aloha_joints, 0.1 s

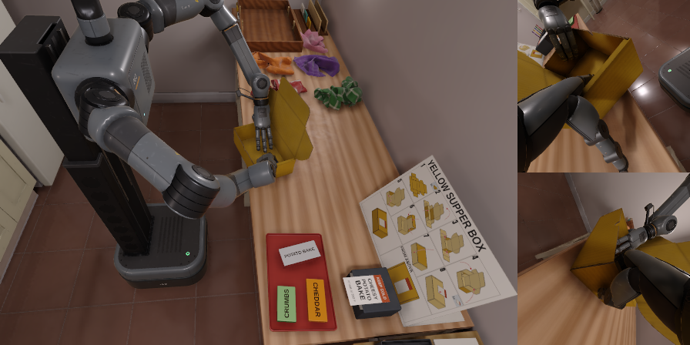R joints 70 63 -111 107 37 5 -10, 533 -82 855, 49 16 -85, -20 98 7, 4, tips 15 38 121, 24 57 122, 6 60 123, -14 63 121. L joints 81 60 -124 89 -26 24 86, 502 161 828, 3 14 -99, -9 99 13, 96, tips 19 29 114, 33 -140 100, 6 -151 104, -21 -138 103. Torso joints 709. Base. Camera 368 -780 1743, 10 62 -78, 99 -9 6
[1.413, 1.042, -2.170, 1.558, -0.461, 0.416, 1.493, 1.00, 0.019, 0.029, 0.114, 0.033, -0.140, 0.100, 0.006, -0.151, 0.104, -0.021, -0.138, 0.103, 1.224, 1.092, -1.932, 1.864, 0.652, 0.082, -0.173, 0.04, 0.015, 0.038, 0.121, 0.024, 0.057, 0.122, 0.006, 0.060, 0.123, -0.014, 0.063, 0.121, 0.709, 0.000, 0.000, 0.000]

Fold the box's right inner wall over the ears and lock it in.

[1.440, 1.000, -2.206, 1.536, -0.473, 0.432, 1.525, 1.00, 0.019, 0.030, 0.114, 0.033, -0.138, 0.102, 0.006, -0.154, 0.100, -0.021, -0.138, 0.103, 1.175, 1.092, -1.900, 1.833, 0.659, 0.166, -0.184, 0.00, 0.020, 0.059, 0.113, 0.024, 0.051, 0.120, 0.006, 0.052, 0.120, -0.014, 0.057, 0.119, 0.709, 0.000, 0.000, 0.000]
